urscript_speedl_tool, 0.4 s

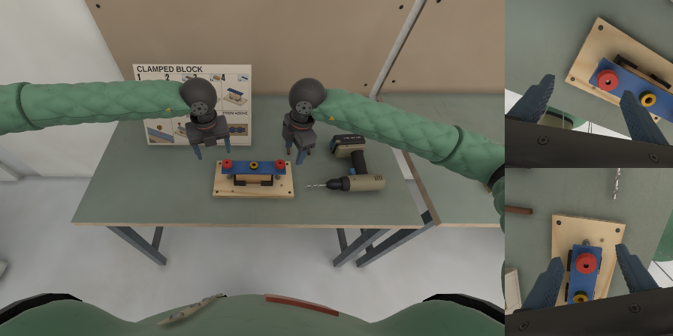R 130 572 461, -1 100 -1, 35 -1 -94, 62. L -119 566 459, 4 100 1, 96 -4 26, 79. Base. Head 0 54. Camera 1513, 0 82 58, 100 0 0

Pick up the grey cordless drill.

speedl(in_tool([0.133, 0.027, -0.005, -0.15, -0.12, -1.59]), a=5) # right
rq_move(111) # right
speedl(in_tool([-0.056, -0.031, -0.082, -0.84, -0.08, -0.11]), a=5) # left
rq_move(59) # left
set_base([0.000, 0.000, 0.000])
set_head([0.00, 0.00])
